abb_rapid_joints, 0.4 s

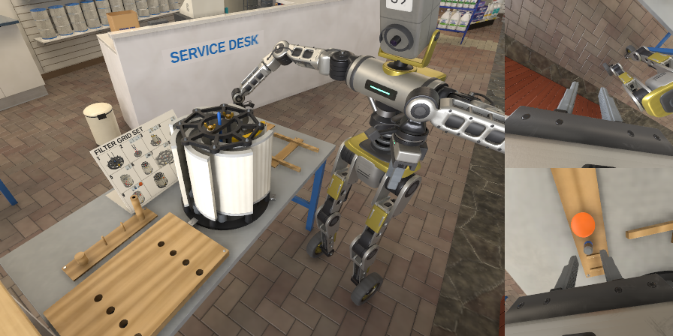R joints 80 83 -128 67 -68 45 -45, 283 -620 61, 0 0 -100, -34 94 0, 41. L joints 113 64 -92 124 -71 100 12, 337 242 392, 0 0 -100, -77 -64 0, 39. Torso joints 484. Base. Camera 945 510 887, -42 -65 -63, -83 55 0
T_ROB_R: MoveAbsJ [79.7,83.0,-128.5,67.2,-67.6,45.3,-44.7], vmax, fine, tool0;
T_ROB_R: g_MoveTo 40.9;
T_ROB_L: MoveAbsJ [113.2,64.0,-91.9,124.2,-70.9,99.9,11.5], vmax, fine, tool0;
T_ROB_L: g_MoveTo 38.7;
Set_torso [483.8];
Set_base [0.0,0.0,0.0];

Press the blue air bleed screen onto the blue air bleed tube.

T_ROB_R: MoveAbsJ [75.4,80.0,-129.0,64.2,-62.5,41.8,-47.4], vmax, fine, tool0;
T_ROB_L: MoveAbsJ [113.1,64.0,-92.0,124.2,-71.0,99.9,11.5], vmax, fine, tool0;
